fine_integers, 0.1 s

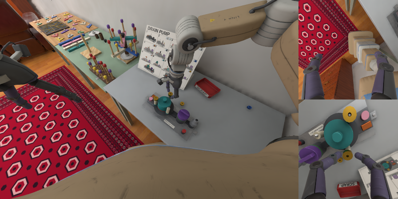R 374 -196 115, 1 1 -100, 98 17 1, 32, tips 0 -25 146, 0 24 147. L 269 239 310, 0 0 -100, 0 -100 0, 126, tips 0 75 146, 0 -74 147. Base. Camera 68 -40 567, 53 -6 -84, -15 -99 -2
37371,-19580,11536,20168,24055,142,3179,0,-2466,14624,0,2373,14660,26864,23925,30980,-31390,48,6,12610,0,7456,14602,0,-7407,14654,0,0,0

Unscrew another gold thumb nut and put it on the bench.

37324,-19591,11555,20123,24114,72,2958,0,-2170,14623,0,2116,14662,26888,23957,30979,-31393,31,-8,12610,0,7457,14601,0,-7408,14653,-1,-5,-1
